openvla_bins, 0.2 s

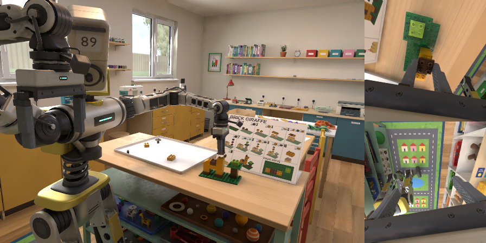R -243 23 474, -4 98 21, -33 19 -92, 110. L 185 140 1159, 4 98 18, -44 17 -88, 31. Base. Camera 514, 4 -98 -21

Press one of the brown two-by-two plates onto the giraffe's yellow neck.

128 128 128 128 128 128 255 128 136 130 128 128 128 0 128 128 128
